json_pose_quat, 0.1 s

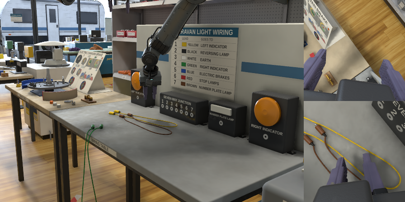R 346 -261 923, 36 20 -91, 53 -85 3, 30. L 777 151 1338, 46 22 -86, 28 -96 -10, 94. Base. Camera -988 -899 1229, 88 41 -22, 43 -90 1
{"right": {"position": [0.346, -0.261, 0.923], "rotation": [0.044, -0.938, -0.273, -0.207], "gripper": 0.030}, "left": {"position": [0.777, 0.151, 1.338], "rotation": [0.083, -0.957, -0.124, -0.250], "gripper": 0.094}, "base": [0.000, 0.000, 0.000]}

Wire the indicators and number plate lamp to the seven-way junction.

{"right": {"position": [0.352, -0.236, 0.914], "rotation": [0.058, -0.917, -0.346, -0.190]}, "left": {"position": [0.777, 0.151, 1.337]}}
